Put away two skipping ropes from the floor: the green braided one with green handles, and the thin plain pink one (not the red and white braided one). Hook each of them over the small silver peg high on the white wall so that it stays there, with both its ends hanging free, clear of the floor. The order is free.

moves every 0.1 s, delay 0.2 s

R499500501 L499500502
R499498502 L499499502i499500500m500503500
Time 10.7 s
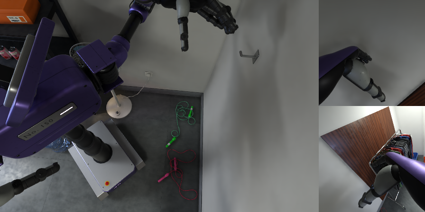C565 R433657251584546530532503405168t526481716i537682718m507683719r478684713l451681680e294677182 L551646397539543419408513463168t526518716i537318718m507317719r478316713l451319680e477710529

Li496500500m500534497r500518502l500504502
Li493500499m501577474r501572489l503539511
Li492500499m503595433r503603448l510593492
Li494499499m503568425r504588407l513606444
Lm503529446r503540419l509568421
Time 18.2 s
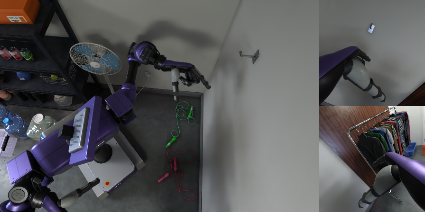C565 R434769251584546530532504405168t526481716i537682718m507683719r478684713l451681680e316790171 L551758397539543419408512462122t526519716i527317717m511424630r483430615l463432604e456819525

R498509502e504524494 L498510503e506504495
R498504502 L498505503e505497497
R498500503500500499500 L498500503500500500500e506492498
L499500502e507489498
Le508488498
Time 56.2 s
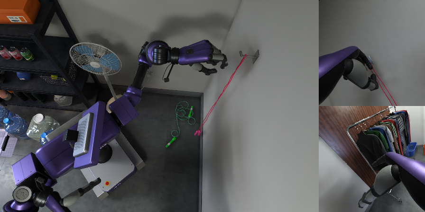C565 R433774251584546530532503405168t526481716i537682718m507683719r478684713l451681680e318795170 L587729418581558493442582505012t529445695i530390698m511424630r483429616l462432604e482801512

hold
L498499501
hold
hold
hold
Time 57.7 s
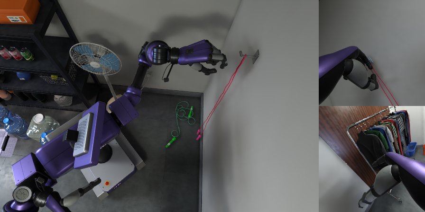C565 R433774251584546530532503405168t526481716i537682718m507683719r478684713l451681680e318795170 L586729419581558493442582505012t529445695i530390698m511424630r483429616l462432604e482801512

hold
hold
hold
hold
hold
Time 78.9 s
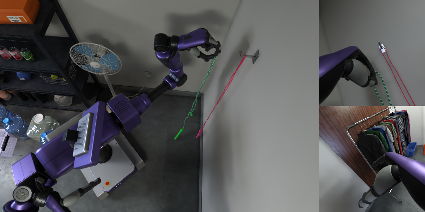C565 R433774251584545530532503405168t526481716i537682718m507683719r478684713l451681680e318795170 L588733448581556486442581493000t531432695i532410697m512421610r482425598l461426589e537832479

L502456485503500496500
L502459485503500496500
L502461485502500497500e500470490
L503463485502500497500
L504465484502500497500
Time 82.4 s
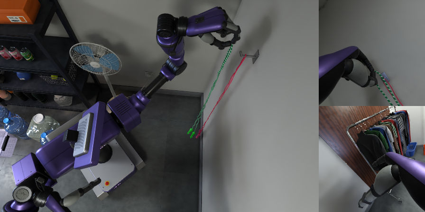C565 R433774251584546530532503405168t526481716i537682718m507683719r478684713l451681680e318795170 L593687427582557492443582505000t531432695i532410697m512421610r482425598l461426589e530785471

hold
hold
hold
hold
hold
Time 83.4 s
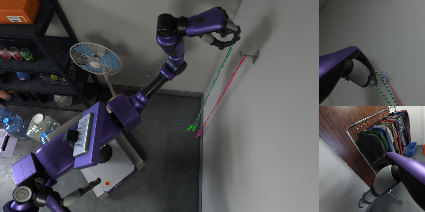C565 R433774251584546530532503405168t526481716i537682718m507683719r478684713l451681680e318795170 L593687427582557492443582505000t531432695i532410697m512421610r482425598l461426589e530785471

hold
hold
hold
hold
hold
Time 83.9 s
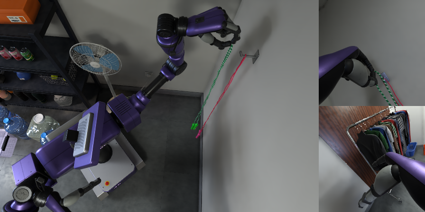C565 R433774251584546530532503405168t526481716i537682718m507683719r478684713l451681680e318795170 L593687427582557492443582505000t531432695i532410697m512421610r482425598l461426589e530785471

hold
hold
hold
hold
hold
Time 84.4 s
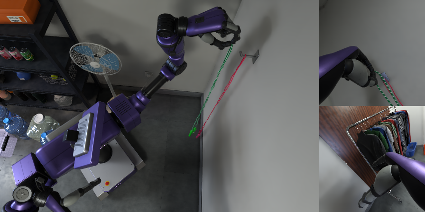C565 R433774251584546530532503405168t526481716i537682718m507683719r478684713l451681680e318795170 L593687427582557492443582505000t531432695i532410697m512421610r482425598l461426589e530785471

hold
hold
hold
hold
hold
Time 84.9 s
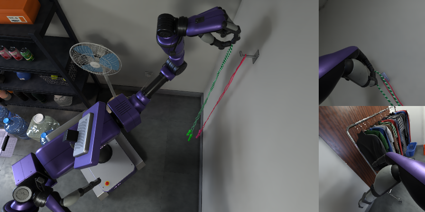C565 R433774251584546530532503405168t526481716i537682718m507683719r478684713l451681680e318795170 L593687427582557492443582505000t531432695i532410697m512421610r482425598l461426589e530785471

hold
hold
hold
hold
hold
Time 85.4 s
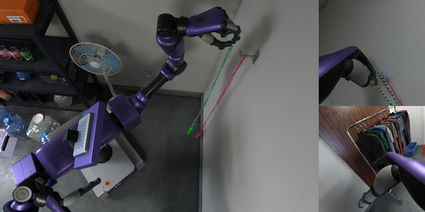C565 R433774251584546530532503405168t526481716i537682718m507683719r478684713l451681680e318795170 L593687427582557492443582505000t531432695i532410697m512421610r482425598l461426589e530785471

hold
hold
hold
hold
hold
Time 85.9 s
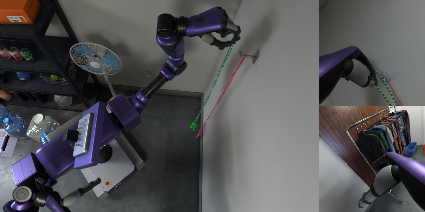C565 R433774251584546530532503405168t526481716i537682718m507683719r478684713l451681680e318795170 L593687427582557492443582505000t531432695i532410697m512421610r482425598l461426589e530785471

hold
hold
hold
hold
hold
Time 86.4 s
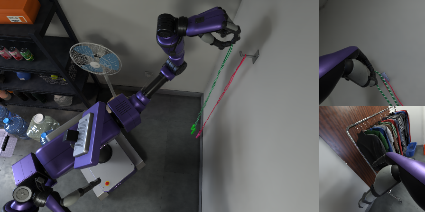C565 R433774251584546530532503405168t526481716i537682718m507683719r478684713l451681680e318795170 L593687427582557492443582505000t531432695i532410697m512421610r482425598l461426589e530785471

hold
hold
hold
hold
hold
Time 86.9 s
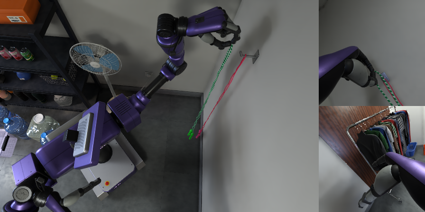C565 R433774251584546530532503405168t526481716i537682718m507683719r478684713l451681680e318795170 L593687427582557492443582505000t531432695i532410697m512421610r482425598l461426589e530785471

hold
hold
hold
hold
hold
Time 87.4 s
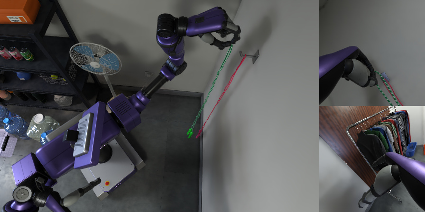C565 R433774251584546530532503405168t526481716i537682718m507683719r478684713l451681680e318795170 L593687427582557492443582505000t531432695i532410697m512421610r482425598l461426589e530785471

L504498501
L511498501
L517499501e508501491
L520499501500500500500
L522498499
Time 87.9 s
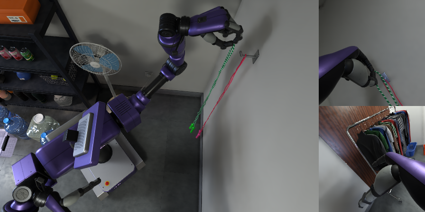C565 R433774251584546530532503405168t526481716i537682718m507683719r478684713l451681680e318795170 L597687427581558492442582505000t531432695i532410697m512421610r482425598l461426589e531785470

L522498499
L523499499
L522500501
L516502509
L509506516
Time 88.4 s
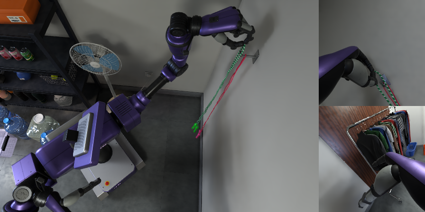C565 R433774251584545530532503405168t526481716i537682718m507683719r478684713l451681680e318795170 L610687427581559493441581506000t531432695i532410697m512421610r482425598l461426589e532786468

L502513515
L500520508
L500523501
L499522500
L498518501
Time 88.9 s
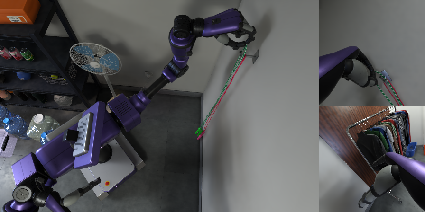C565 R433774251584546530532503405168t526481716i537682718m507683719r478684713l451681680e318795170 L613695431582556493444583505000t531432695i532410697m512421610r482425598l461426589e535796472

L498515501
L499512500
L499509500
L499504501
hold
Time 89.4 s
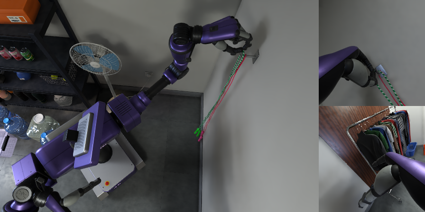C565 R433774251584546530532503405168t526481716i537682718m507683719r478684713l451681680e318795170 L613703431582556493444583505000t531432695i532410697m512421610r482425598l461426589e536804474

hold
hold
hold
hold
hold
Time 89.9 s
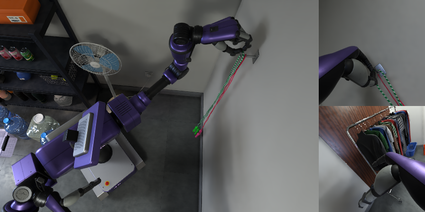C565 R433774251584546530532503405168t526481716i537682718m507683719r478684713l451681680e318795170 L613704431581557493443582505000t531432695i532410697m512421610r482425598l461426589e536804474

hold
hold
hold
hold
hold
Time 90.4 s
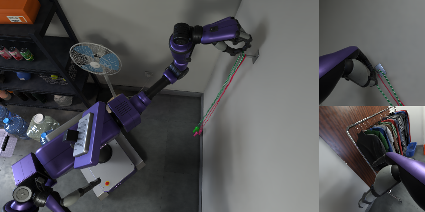C565 R433774251584546530532503405168t526481716i537682718m507683719r478684713l451681680e318795170 L613704431582557493443582505000t531432695i532410697m512421610r482425598l461426589e536804474

hold
hold
Lt499490498i501508496m500501503r500501503l501501502
Lt497510509i497486507m499502512r500504511l501502504
Lt493527513i495470511m499502511r500503509l502504512
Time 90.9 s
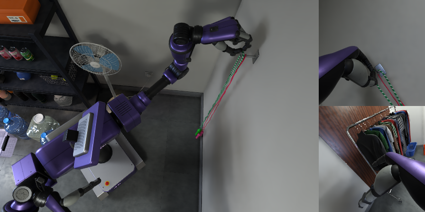C565 R433774251584546530532503405168t526481716i537682718m507683719r478684713l451681680e318795170 L613704431582557493443582505000t531432695i532409698m512422610r482425598l461427589e536804474

Lt494529511i495469509m499501515r500503513l501503507
Lt496527505i497477506
Lt498513501i499491502m500500508r500502505l500500503
Lt498503500i500498501r500500503
Lt499497500
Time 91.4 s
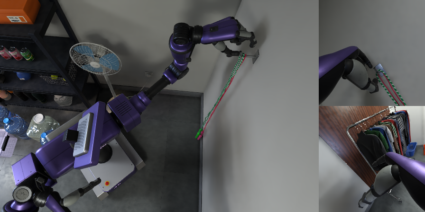C565 R433774251584546530532503405168t526481716i537682718m507683719r478684713l451681680e318795170 L613704431582557493443582505041t525466709i527374710m511424629r483430614l462431599e536804474

Lt502497500i500501500l501500503
Lt503498499
Ll501501502
hold
hold
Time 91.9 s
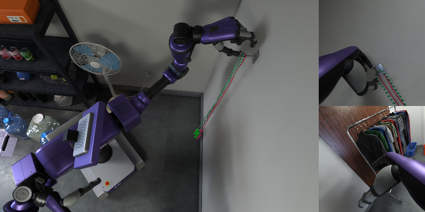C565 R433774251584546530532503405168t526481716i537682718m507683719r478684713l451681680e318795170 L613704431582557492443582505037t526462708i527374710m511424630r483430616l462431604e536804474

L498500501
L494503502
L489507504
L481512505
L474515506
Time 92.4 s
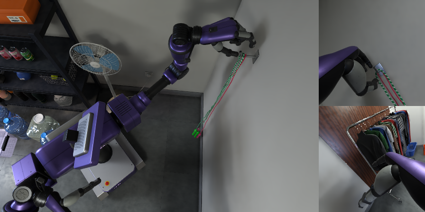C565 R433774251584546530532503405168t526481716i537682718m507683719r478684713l451681680e318795170 L611705431582557493443582505037t526462708i527374710m511424630r483430616l463432604e536806475

L466514506
L459513506
L456511506
L458510506
L463510506
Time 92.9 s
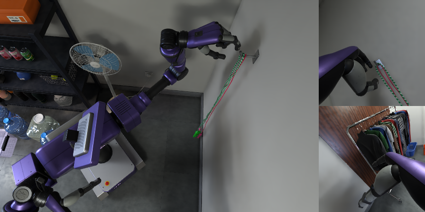C565 R433774251584546530532503405168t526481716i537682718m507683719r478684713l451681680e318795170 L593713434584554493446584504037t526462708i527374710m511424630r483430616l463432604e536813477

L468509505
L474506504e501491496
L479504503
L488503501
L495500502
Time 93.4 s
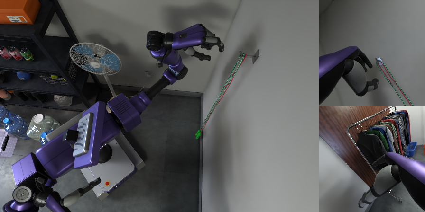C565 R433774251584546530532503405168t526481716i537682718m507683719r478684713l451681680e318795170 L577718435583555492445583504037t526462708i527374710m511424630r483430616l463432604e535812478

hold
hold
hold
hold
hold
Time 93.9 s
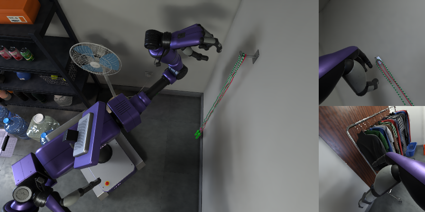C565 R433774251584546530532503405168t526481716i537682718m507683719r478684713l451681680e318795170 L576719435582557492443582505037t526462708i527374710m511424630r483430616l463432604e535810478

hold
hold
hold
hold
hold
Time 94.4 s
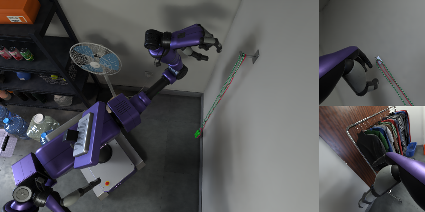C565 R433774251584546530532503405168t526481716i537682718m507683719r478684713l451681680e318795170 L576719435582557493443582505037t526462708i527374710m511424630r483430616l463432604e535810478

hold
hold
hold
hold
hold
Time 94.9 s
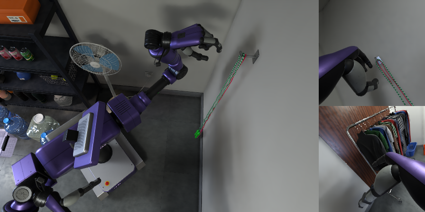C565 R433774251584546530532503405168t526481716i537682718m507683719r478684713l451681680e318795170 L576719435582557493443582505037t526462708i527374710m511424630r483430616l463432604e535810478

hold
hold
hold
hold
hold
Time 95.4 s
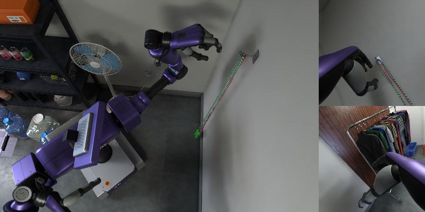C565 R433774251584546530532503405168t526481716i537682718m507683719r478684713l451681680e318795170 L576719435582557493443582505037t526462708i527374710m511424630r483430616l463432604e535810478

hold
hold
hold
hold
hold
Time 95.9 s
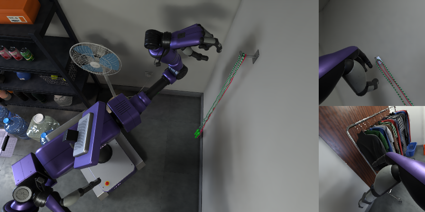C565 R433774251584546530532503405168t526481716i537682718m507683719r478684713l451681680e318795170 L576719435582557493443582505037t526462708i527374710m511424630r483430616l463432604e535810478

hold
hold
hold
hold
hold
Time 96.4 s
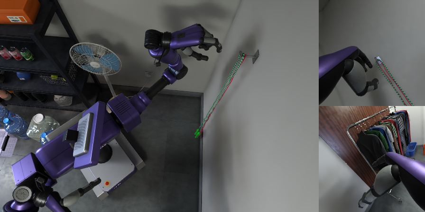C565 R433774251584546530532503405168t526481716i537682718m507683719r478684713l451681680e318795170 L576719435582557493443582505037t526462708i527374710m511424630r483430616l463432604e535810478

hold
hold
hold
hold
hold
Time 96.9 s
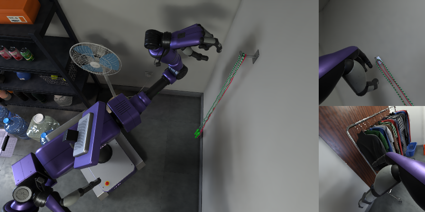C565 R433774251584546530532503405168t526481716i537682718m507683719r478684713l451681680e318795170 L576719435582557493443582505037t526462708i527374710m511424630r483430616l463432604e535810478

hold
hold
hold
hold
hold
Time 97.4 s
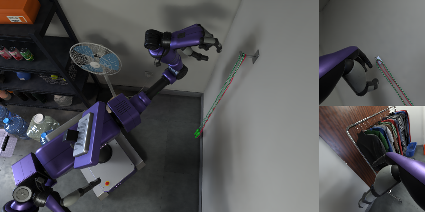C565 R433774251584546530532503405168t526481716i537682718m507683719r478684713l451681680e318795170 L576719435582557493443582505037t526462708i527374710m511424630r483430616l463432604e535810478

hold
hold
hold
hold
hold
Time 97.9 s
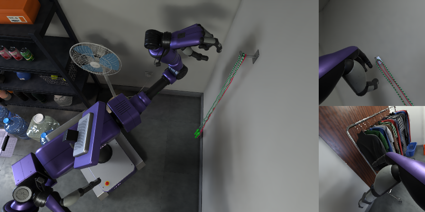C565 R433774251584546530532503405168t526481716i537682718m507683719r478684713l451681680e318795170 L576719435582557493443582505037t526462708i527374710m511424630r483430616l463432604e535810478

done
